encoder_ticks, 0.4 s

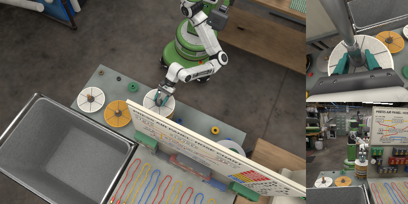R joints -67 57 73 112 -42 -68 156, 905 54 243, 78 -13 -61, -16 -99 0, 49. Torso joints 384. Base. Camera 1382 264 1548, -33 -17 -93, -44 90 -1
1284,2699,2875,3328,1566,1275,3822,49,384,0,0,2048

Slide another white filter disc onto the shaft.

1269,2719,2926,3319,1572,1319,3794,39,384,0,0,2048
